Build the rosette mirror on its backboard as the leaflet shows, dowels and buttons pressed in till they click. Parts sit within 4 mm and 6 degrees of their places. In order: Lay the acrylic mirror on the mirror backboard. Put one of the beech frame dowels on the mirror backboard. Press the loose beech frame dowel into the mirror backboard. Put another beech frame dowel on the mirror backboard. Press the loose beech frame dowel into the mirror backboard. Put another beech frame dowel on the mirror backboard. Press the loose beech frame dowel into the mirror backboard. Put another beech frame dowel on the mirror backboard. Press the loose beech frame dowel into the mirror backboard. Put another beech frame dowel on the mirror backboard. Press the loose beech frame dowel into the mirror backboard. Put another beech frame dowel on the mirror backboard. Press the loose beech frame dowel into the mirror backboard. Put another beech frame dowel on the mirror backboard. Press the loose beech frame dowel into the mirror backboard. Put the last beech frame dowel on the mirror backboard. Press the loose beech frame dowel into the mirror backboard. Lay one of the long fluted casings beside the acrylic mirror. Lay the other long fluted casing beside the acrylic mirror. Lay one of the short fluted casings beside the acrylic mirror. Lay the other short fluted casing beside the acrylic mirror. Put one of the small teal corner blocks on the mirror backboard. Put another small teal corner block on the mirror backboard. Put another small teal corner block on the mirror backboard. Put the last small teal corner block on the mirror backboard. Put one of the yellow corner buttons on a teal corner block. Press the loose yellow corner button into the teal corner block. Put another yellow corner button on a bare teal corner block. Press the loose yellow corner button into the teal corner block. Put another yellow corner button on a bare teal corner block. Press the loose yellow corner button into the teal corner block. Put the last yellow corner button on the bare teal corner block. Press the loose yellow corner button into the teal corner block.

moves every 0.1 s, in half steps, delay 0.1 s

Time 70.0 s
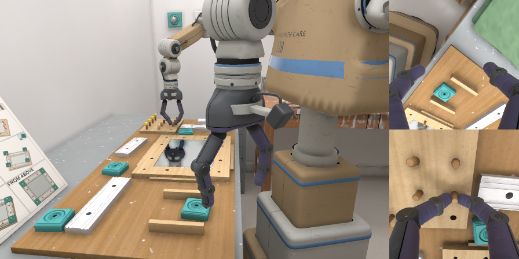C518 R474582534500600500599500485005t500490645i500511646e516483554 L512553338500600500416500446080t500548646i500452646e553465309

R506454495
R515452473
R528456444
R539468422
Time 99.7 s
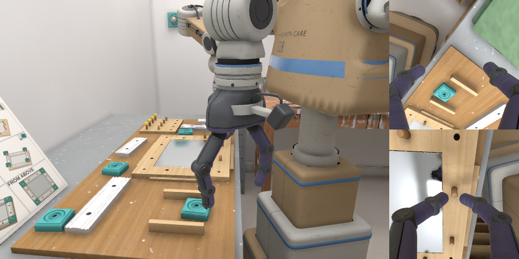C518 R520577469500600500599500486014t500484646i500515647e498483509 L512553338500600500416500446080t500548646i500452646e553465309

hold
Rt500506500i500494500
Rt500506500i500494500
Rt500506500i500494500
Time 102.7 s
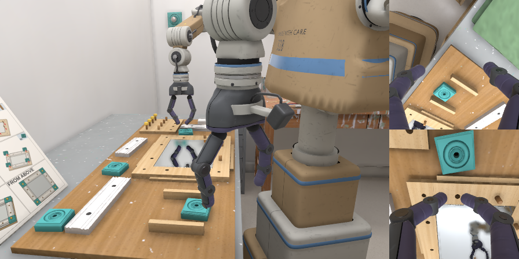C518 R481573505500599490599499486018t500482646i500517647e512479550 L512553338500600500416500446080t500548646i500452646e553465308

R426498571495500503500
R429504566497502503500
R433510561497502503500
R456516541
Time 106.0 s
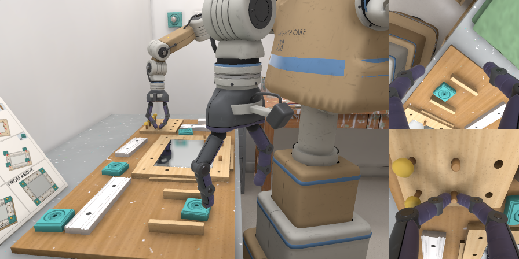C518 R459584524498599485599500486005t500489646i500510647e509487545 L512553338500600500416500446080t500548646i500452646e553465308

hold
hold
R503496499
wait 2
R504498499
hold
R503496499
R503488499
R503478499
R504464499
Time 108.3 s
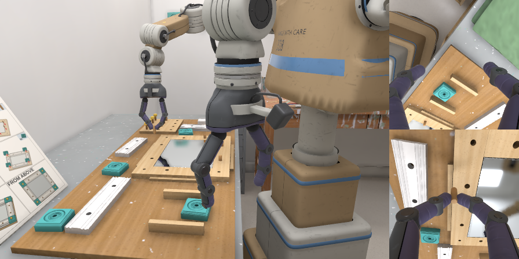C518 R462571475498599486599500486005t500489646i500510647e499481519 L512553338500600500416500446080t500548646i500452646e553465308

R508500398
R507504402
R508508414
R508514442
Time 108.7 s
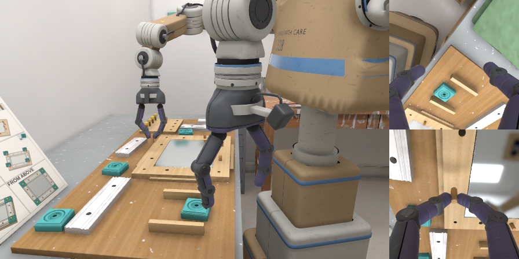C518 R463572453498599486599500486005t500489646i500510647e498484500 L512553338500600500416500446080t500548646i500452646e553465308

R505518470
R503512490
hold
hold
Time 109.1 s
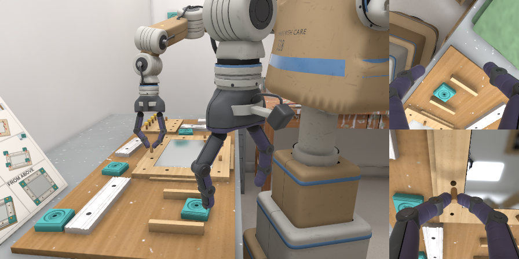C518 R464575447498599486599500486005t500489646i500510647e498486495 L512553338500600500416500446080t500548646i500452646e553465309

hold
hold
hold
R503498505
hold
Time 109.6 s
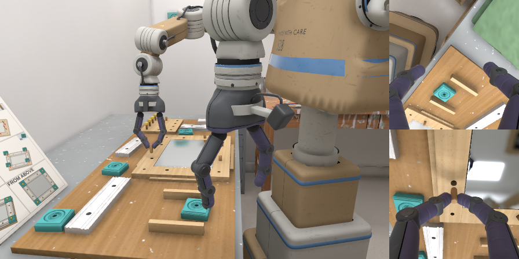C518 R464575447498599485599500486005t500489646i500510647e498486496 L512553338500600501416500446080t500548646i500452646e553465308

hold
hold
R503504505
R503512505
R503518505
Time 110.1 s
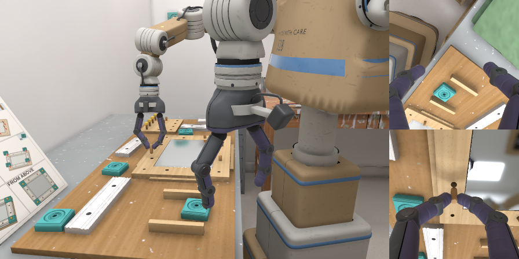C518 R464577447498599486599500486005t500489646i500510647e498487496 L512553338500600500416500446080t500548646i500452646e553465308

R503520503
R504518501
R502512501t500508497i500488495
R503508503t500503499i500496499
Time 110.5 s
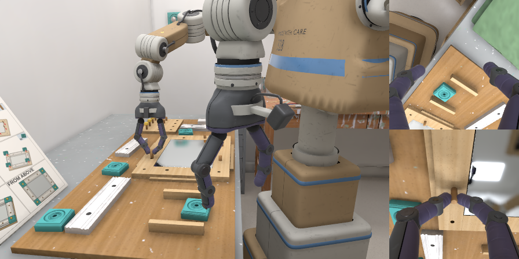C518 R463581447498599485599500486004t500489646i500510646e499489495 L512553338500600500416500446080t500548646i500452646e553465308

Rt500499500i500501500
Rt500492501i500510502
Rt500493501
R503496503
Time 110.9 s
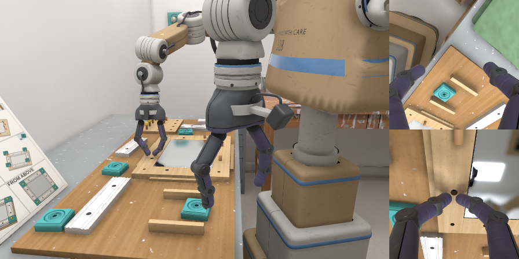C518 R463582447498599485599500486008t500487646i500512646e499490495 L512553338500600500416500446080t500548646i500452646e553465309

hold
Rt500499500
R503496503
R503488503
R503478503
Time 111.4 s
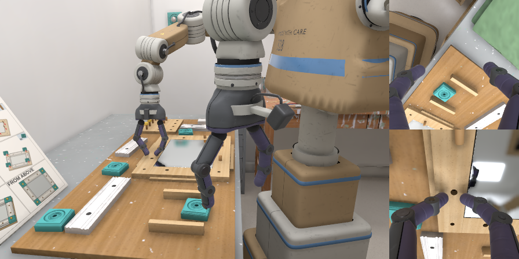C518 R463581447498599485599500486015t500484646i500516647e499489495 L512553338500600501416500446080t500548646i500452646e553465308

R503476503
R501480503
R501488503
hold
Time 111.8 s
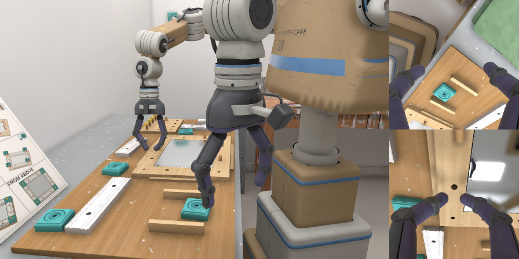C518 R463577447498599485599500486015t500484646i500516647e498487496 L512553338500600500416500446080t500548646i500452646e553465308

hold
Rt500505500i500494500
hold
Rt500505500
Rt500505500i500494500
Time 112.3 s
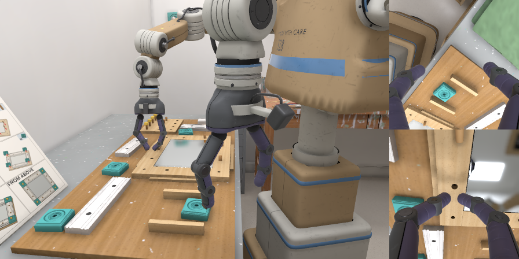C518 R463577447498599485599500486005t500489646i500511647e498487496 L512553338500600500416500446080t500548646i500452646e553465308

Rt500505500i500494500
Rt500505500i500494500
R503502503t500502499i500496498
R503510503t500506498i500491496
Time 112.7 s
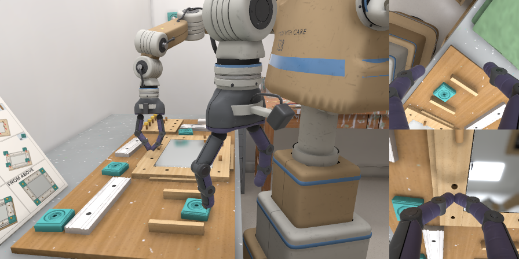C518 R463578447498599485599500486000t500493646i500507648e498487496 L512553338500600500416500446080t500548646i500452646e553465308

R503514503t500504498i500493497
R504512501
R504510501
R503508503
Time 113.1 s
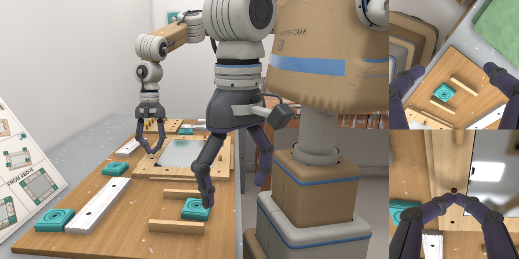C518 R464581447498599485599500486000t500493646i500506647e499490495 L512553338500600500416500446080t500548646i500452646e553465308

R503504503
hold
Ri500494498
Rt500503499
Ri500495497
R501498503i500495497
R501502503t500503498
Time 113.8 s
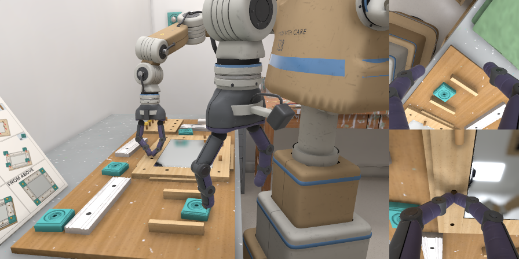C518 R464582447498599485599500486000t500493646i500506647e499490495 L512553338500600500416500446080t500548646i500452646e553465308

R503502503i500495498
hold
Rt500502499
hold
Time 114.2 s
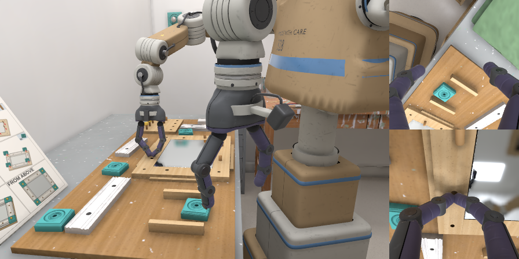C518 R463582447498599485599500486000t500493646i500506647e499491494 L512553338500600500416500446080t500548646i500452646e553465308

hold
R503500503i500496498
R503504503
hold
hold
